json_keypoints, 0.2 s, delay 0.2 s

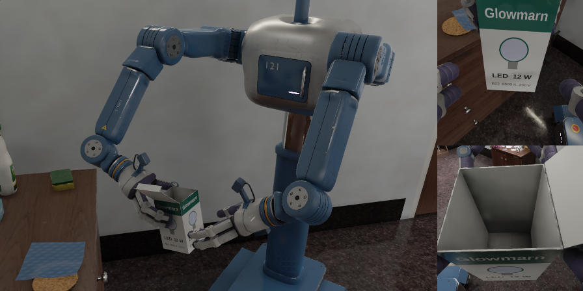R 634 -60 180, -2 92 -39, 100 2 -1, 66, tips 0 -47 146, 12 36 146, -12 36 146. L 632 34 174, 1 -85 -53, -100 -1 0, 94, tips 0 56 146, 12 -55 147, -12 -55 147. Camera 1254 378 677, -81 -43 -40, -49 87 4
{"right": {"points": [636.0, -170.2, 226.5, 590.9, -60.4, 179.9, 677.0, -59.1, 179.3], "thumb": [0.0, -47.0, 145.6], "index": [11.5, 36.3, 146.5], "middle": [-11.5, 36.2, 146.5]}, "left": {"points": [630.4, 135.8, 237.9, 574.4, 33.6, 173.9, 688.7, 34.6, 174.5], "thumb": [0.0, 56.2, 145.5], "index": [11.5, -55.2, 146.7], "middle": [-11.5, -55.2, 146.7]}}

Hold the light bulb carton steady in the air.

{"right": {"points": [635.7, -170.8, 226.0, 598.1, -60.8, 179.6, 669.3, -59.7, 179.0], "thumb": [0.0, -39.7, 145.7], "index": [11.5, 30.7, 145.9], "middle": [-11.5, 30.5, 146.0]}, "left": {"points": [628.2, 90.6, 209.2, 576.9, -11.0, 145.7, 678.7, -11.0, 145.2], "thumb": [0.0, 51.0, 145.5], "index": [11.5, -50.7, 146.7], "middle": [-11.5, -50.7, 146.7]}}
